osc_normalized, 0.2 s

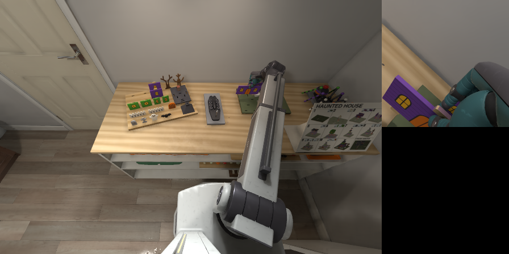R 761 -223 154, 1 0 -100, 100 9 1, 0, tips 21 38 122, 20 54 121, 6 29 74, -8 26 70, -17 29 63. Base. Head 0 57. Camera 24 170 800, 54 0 -84, 0 -100 0

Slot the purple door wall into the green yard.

[0.005, -0.297, -0.040, 0.010, 0.000, -0.020, 1.00, 0.000, 0.000, 0.000, 0.000, 0.000, 0.000, 0.000, 0.000, 0.000, 0.000, 0.000, 0.000, 0.000, 0.000, 0.000, 0.000, 0.000, 0.000, 0.000, 0.000]
